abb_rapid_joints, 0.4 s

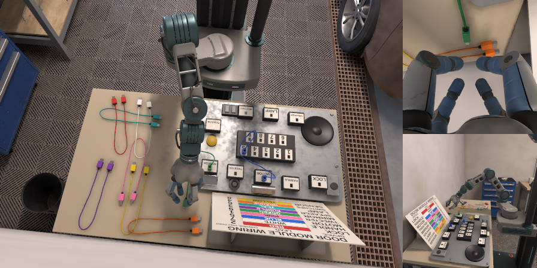R joints 69 -86 30 99 13 14 -24, 676 -60 100, 63 -4 -78, 65 57 49, 35, tips 0 -27 157, 27 0 158, 0 27 158, -27 0 157. Torso joints 594. Base. Camera 830 6 1074, -38 -3 -93, -11 99 1
MoveAbsJ [68.7,-86.2,30.0,98.8,13.5,13.9,-24.4], vmax, fine, tool0;
g_MoveTo 35.1;
Set_thumb [0.0,-27.1,157.3];
Set_index [26.5,0.0,157.6];
Set_middle [0.0,27.0,157.6];
Set_ring [-26.7,0.0,157.5];
Set_torso [593.7];
Set_base [0.0,0.0,0.0];

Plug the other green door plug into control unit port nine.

MoveAbsJ [67.6,-85.3,33.2,99.1,13.9,11.5,-29.3], vmax, fine, tool0;
g_MoveTo 35.3;
Set_thumb [0.0,-27.3,157.4];
Set_index [26.9,0.0,157.7];
Set_middle [0.0,27.1,157.9];
Set_ring [-26.7,0.0,157.8];
Set_base [0.1,0.0,0.0];
